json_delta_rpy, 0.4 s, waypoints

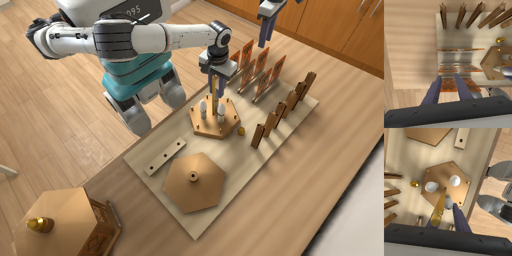R 373 138 124, -1 0 -100, -99 -17 0, 31. L 373 405 211, 0 0 -100, 18 -98 0, 40. Base. Camera 763 -265 781, -43 29 -85, 66 75 -8

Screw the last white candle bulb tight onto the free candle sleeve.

{"right": {"position": {"x": -0.4, "y": -0.1, "z": 0.0}, "rotation": {"roll": 0.0, "pitch": 0.0, "yaw": 1.3}, "grip": 0.36}, "left": {"position": {"x": 0.1, "y": 0.2, "z": -0.2}}, "base": {"forward": -0.1, "left": 0.1, "turn_left": 0.0}}
